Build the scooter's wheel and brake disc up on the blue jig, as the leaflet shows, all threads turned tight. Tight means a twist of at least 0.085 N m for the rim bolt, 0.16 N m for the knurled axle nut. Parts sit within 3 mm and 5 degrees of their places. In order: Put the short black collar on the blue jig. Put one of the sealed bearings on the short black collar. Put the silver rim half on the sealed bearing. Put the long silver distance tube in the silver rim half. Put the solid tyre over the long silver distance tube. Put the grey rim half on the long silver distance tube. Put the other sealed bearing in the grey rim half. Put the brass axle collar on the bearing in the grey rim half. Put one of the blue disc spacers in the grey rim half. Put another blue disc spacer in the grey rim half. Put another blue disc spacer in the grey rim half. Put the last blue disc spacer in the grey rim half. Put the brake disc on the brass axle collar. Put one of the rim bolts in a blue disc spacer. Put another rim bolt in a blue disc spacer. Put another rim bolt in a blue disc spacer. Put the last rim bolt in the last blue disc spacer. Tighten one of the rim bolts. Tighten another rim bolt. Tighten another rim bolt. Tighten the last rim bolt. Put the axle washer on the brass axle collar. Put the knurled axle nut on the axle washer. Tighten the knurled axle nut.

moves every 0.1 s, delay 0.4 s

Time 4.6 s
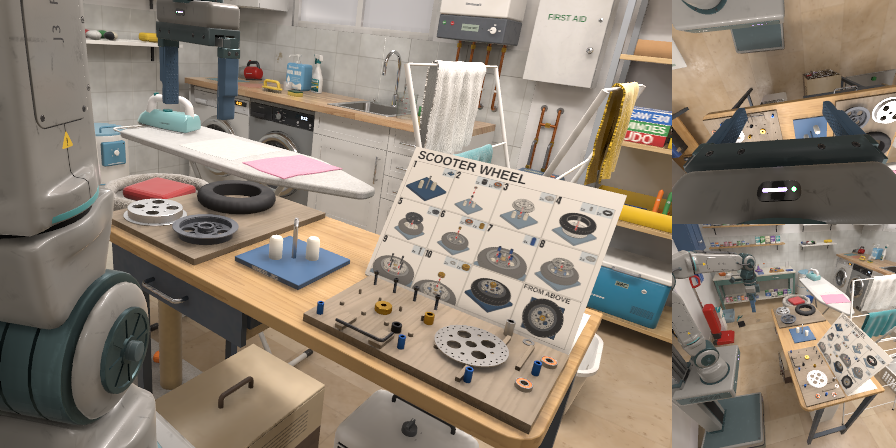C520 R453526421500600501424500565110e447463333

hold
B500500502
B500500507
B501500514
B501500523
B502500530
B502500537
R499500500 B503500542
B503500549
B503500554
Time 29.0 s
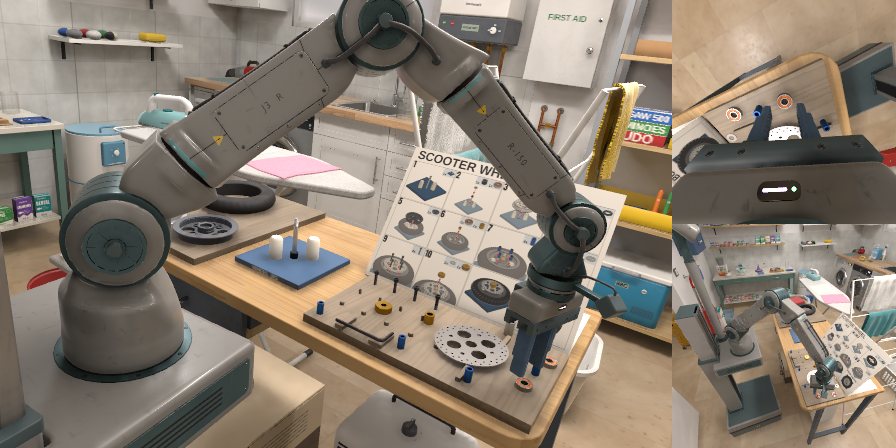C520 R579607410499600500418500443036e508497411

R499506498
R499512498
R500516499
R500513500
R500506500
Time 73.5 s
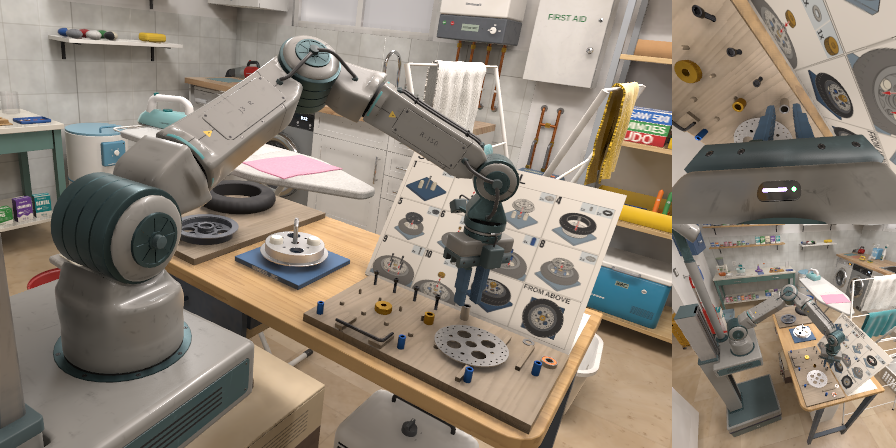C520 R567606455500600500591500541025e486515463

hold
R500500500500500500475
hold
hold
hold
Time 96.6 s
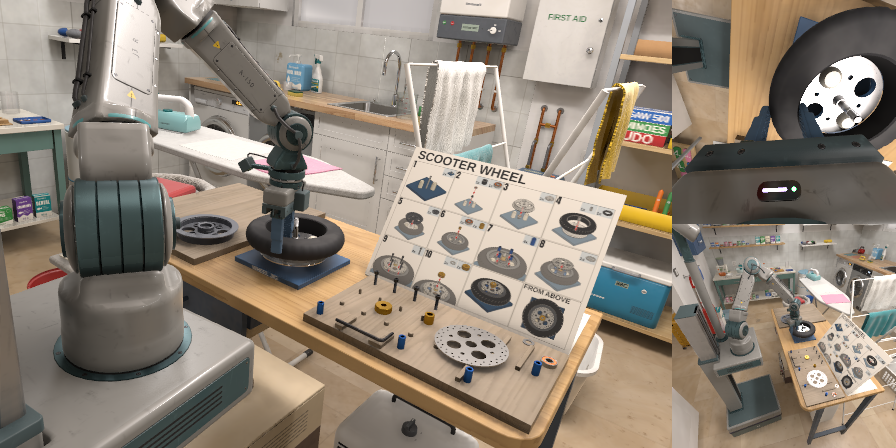C520 R479601484500600498527502596041e421485452

hold
hold
R500502500
R500507500
R500507500
R501504501
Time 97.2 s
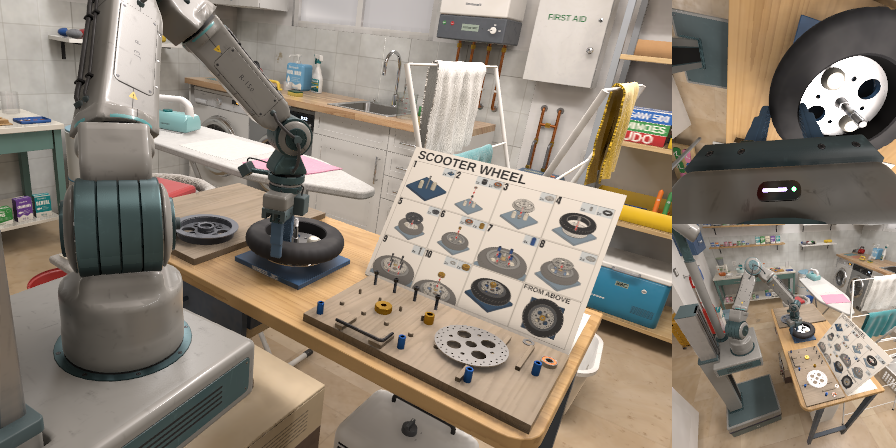C520 R479603484500600498527502596041e422486454

R500501500502500500500
hold
hold
hold
R500501500498500500512
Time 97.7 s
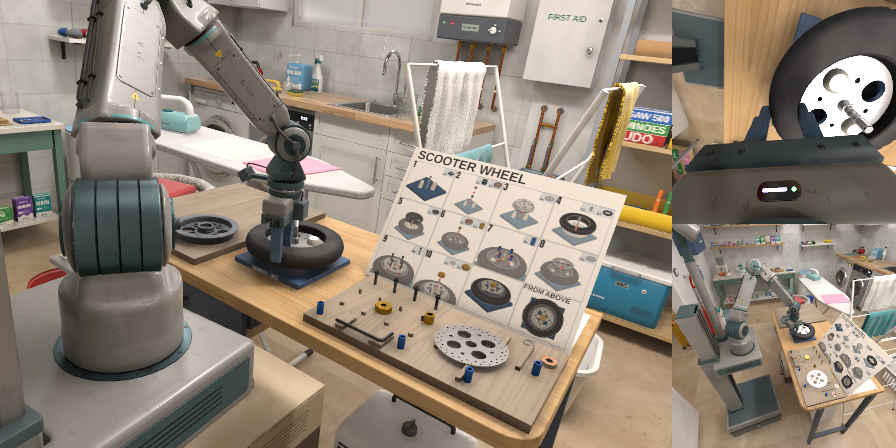C520 R479605484500600499527501596041e423487455

hold
hold
hold
hold
hold
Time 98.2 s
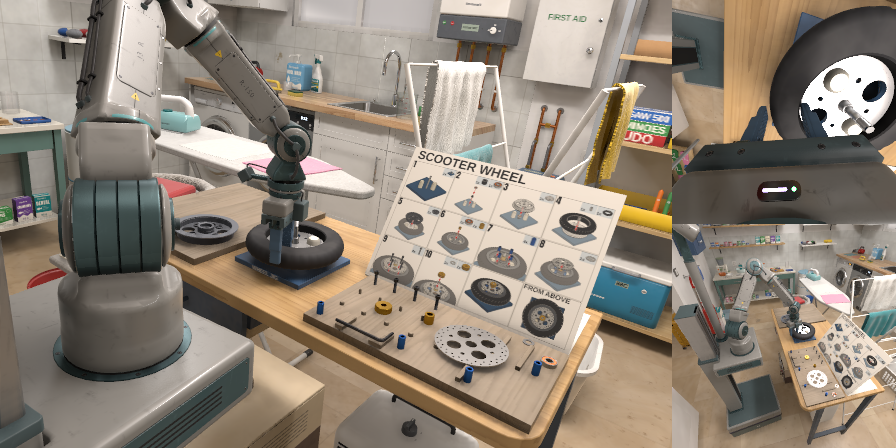C520 R479606484500600499527501596053e423487455

R500491501
R499480502
R493476505500498500500
R485480511500496500496e486494488
R472488524500494500500e480501494
R460496535500492500500e477507499
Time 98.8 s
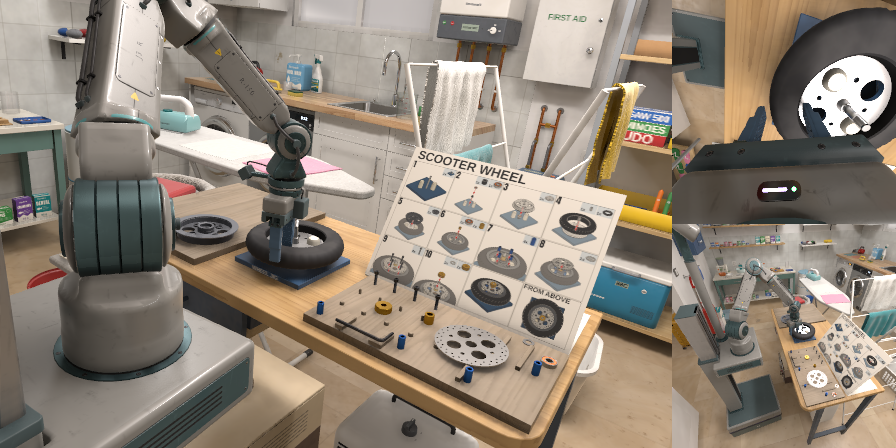C520 R479603485500600499527501596053e422487454

R452503541501491500500e475512504
R449508543501491500500e474516508
R447510545501491501500e475519510
R448510544500491501500
R452509541500492500500
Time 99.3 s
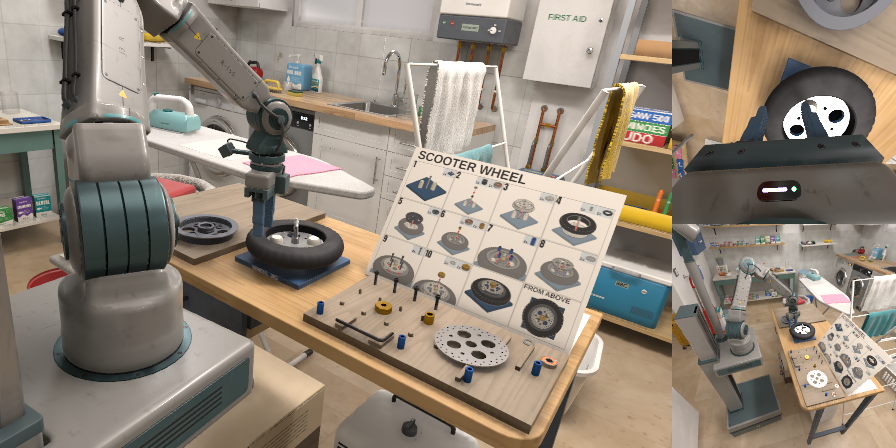C520 R466596496500600499518501598049e414485450

R457508536501492500500
R467506527501493500500
R478504519501495501500
R490502510501497501500
R497500503
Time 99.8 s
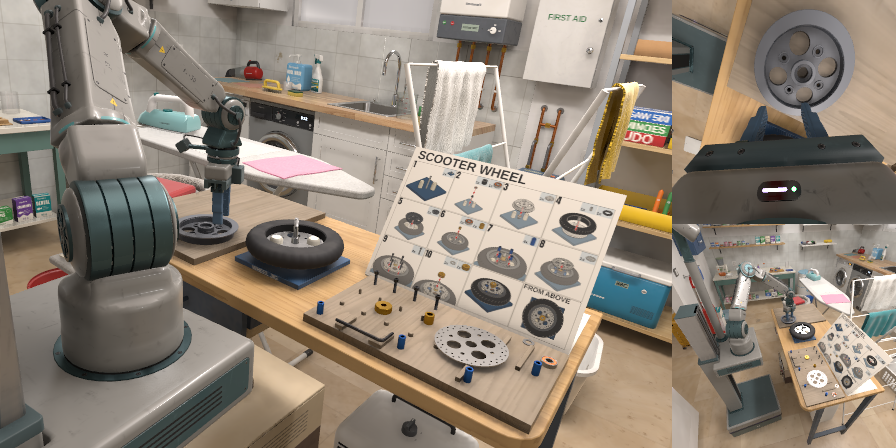C520 R440601518500600499502501600049e402495455

hold
R500499499500500500500
R501501500
R500508500
R500515499
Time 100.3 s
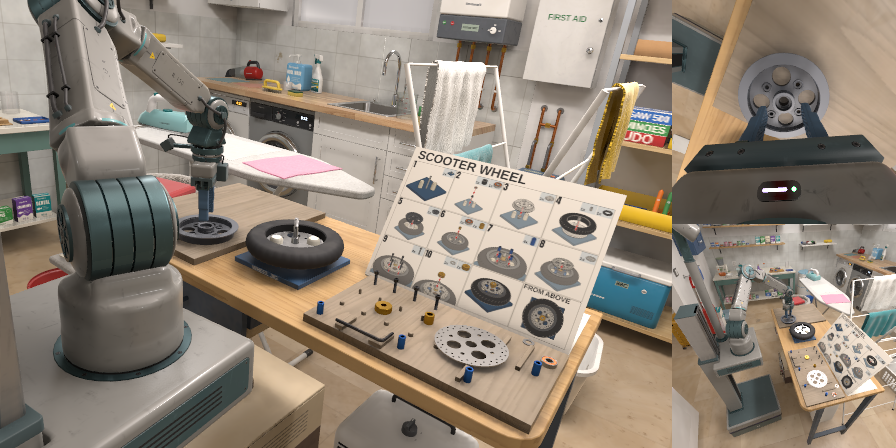C520 R432603525500600500496500600049e399499457

R499519499
R500518499e496510506
R500511500
R500505500
hold
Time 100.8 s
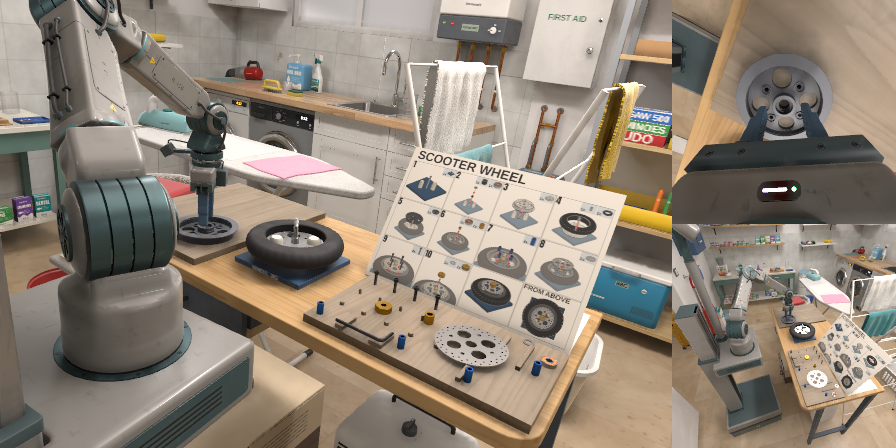C520 R432606525500600500496500600049e399501458

hold
hold
R500499500500500500460
R500499500500500500460
R500500500500500500460
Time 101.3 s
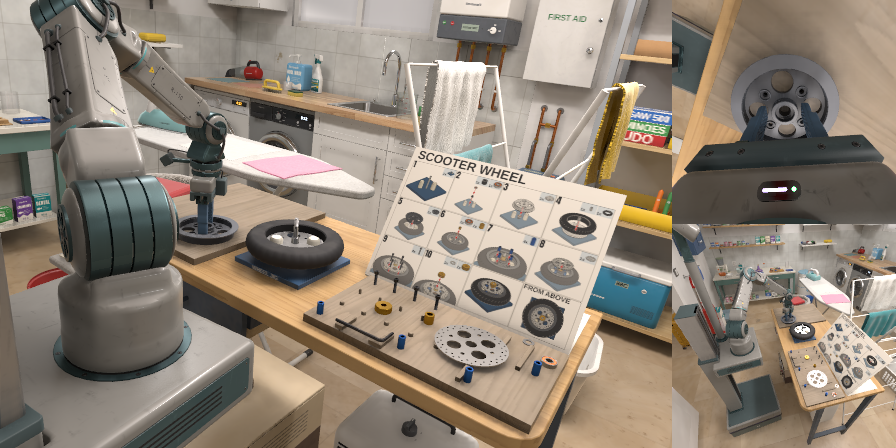C520 R432611524500600500496500600049e398504460

R500500500500500500490
R500500500500500500490
R500500500500500500490
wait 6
R501501500
hold
hold
R501491500
R503479499
R512467496500499500500
R524461491500498500500
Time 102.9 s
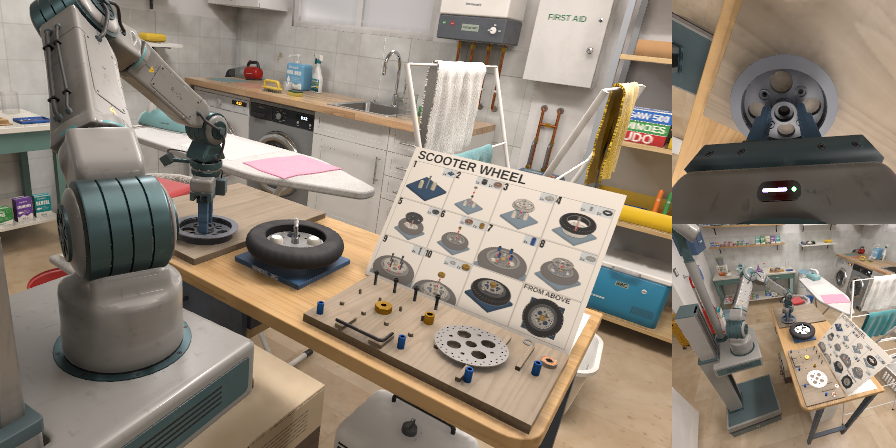C520 R432611524500600500496500600037e398503460

R540463486500498500500
R550467481500498500500e524478491
R556473479500497500500e526481494
R557477479500497500500e528484495
R558480478500497500500e530486497
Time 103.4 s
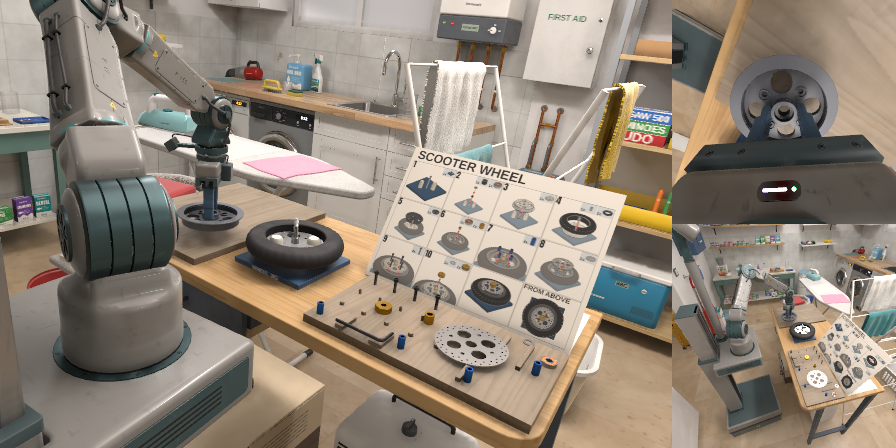C520 R436600523500600500494500600037e401497456

R557482478500497500500
R552487480500497500500
R544494484500497500500
R531503489
R517508494500498499500
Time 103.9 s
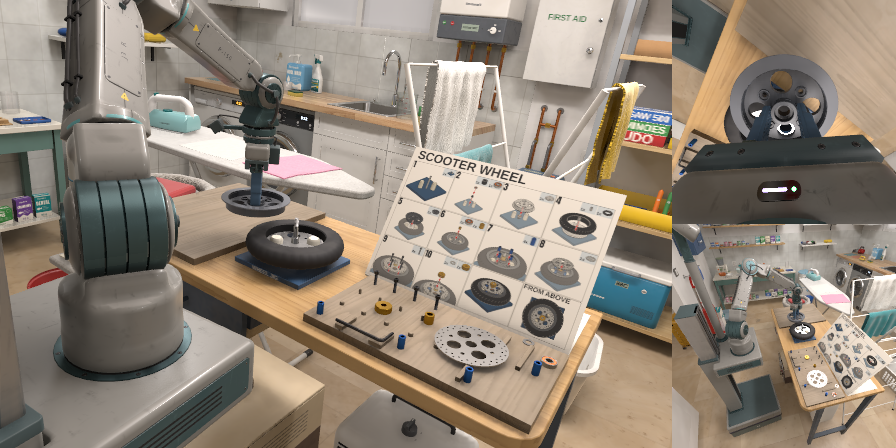C520 R464586512500600500490500599037e415487453

R506507497
hold
hold
hold
R501506500
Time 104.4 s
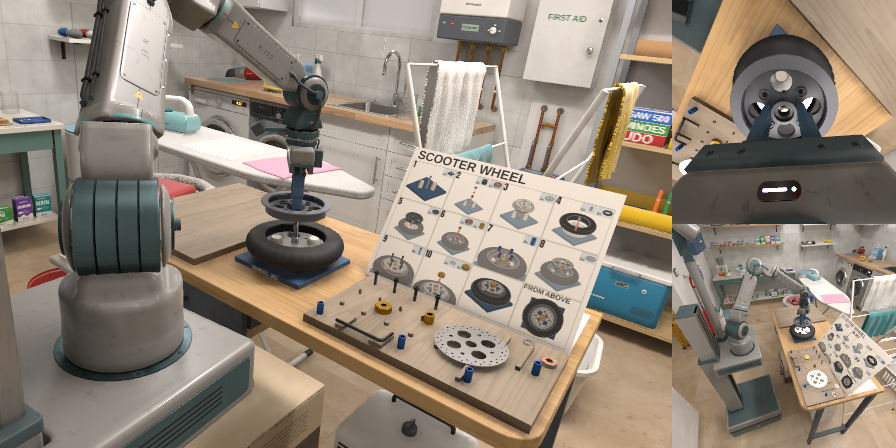C520 R484585505500600500485500599037e426485454

R501513500500501500500
R501521500
R499523500e500512512
R500521499
R500516500
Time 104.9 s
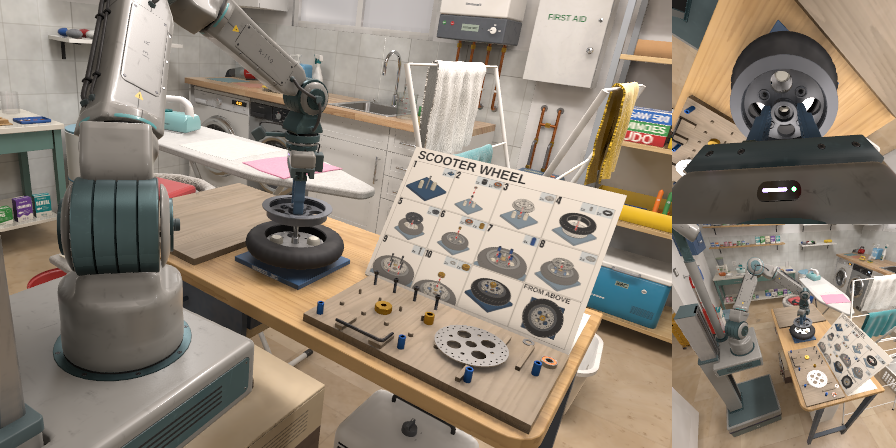C520 R485588505500600500485500599037e426486454

R501510500
R501505500
R500502500
R499502501
R498502500
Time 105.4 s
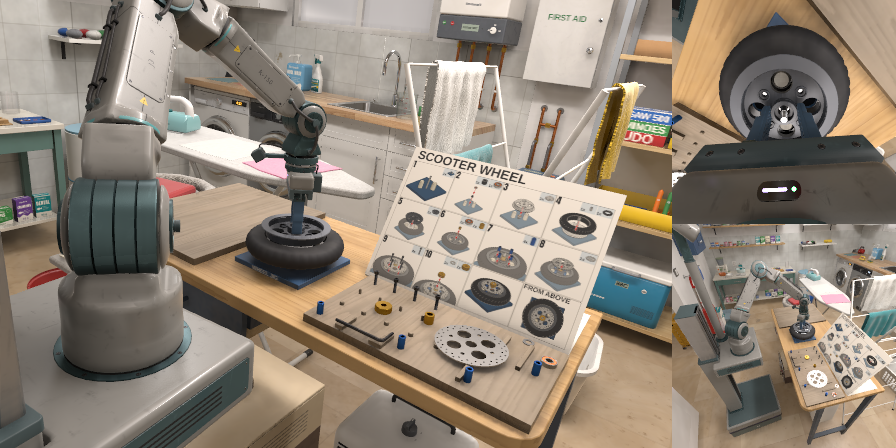C520 R485598505500600500485500599037e427491460

R498502499
R499503498
R500503498
R500505499
R500506500
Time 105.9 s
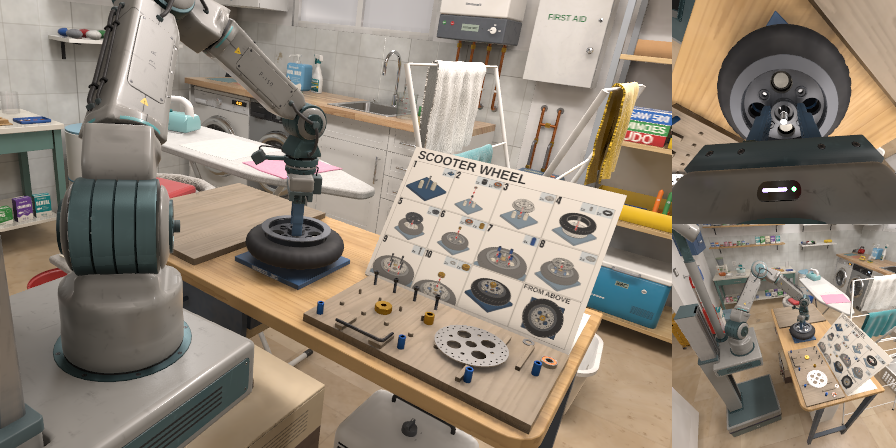C520 R485599505500600500485500599037e427491460

hold
hold
R500503500
R500501500499499500500
R499500500
